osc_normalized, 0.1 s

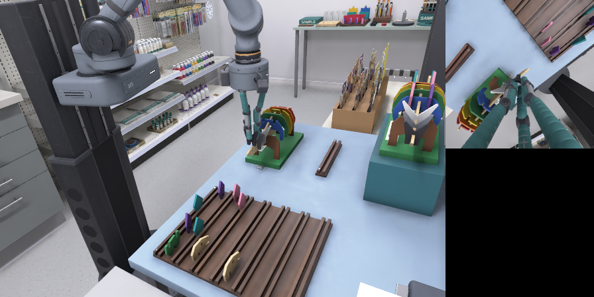R 506 -13 947, 0 -1 -100, -23 -97 1, 11. Base. Camera 696 -759 1342, -31 81 -49, 95 30 -9

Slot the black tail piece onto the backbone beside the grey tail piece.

[-0.001, 0.000, -0.011, 0.000, 0.000, 0.000, 1.00, 0.000, 0.000, 0.000]
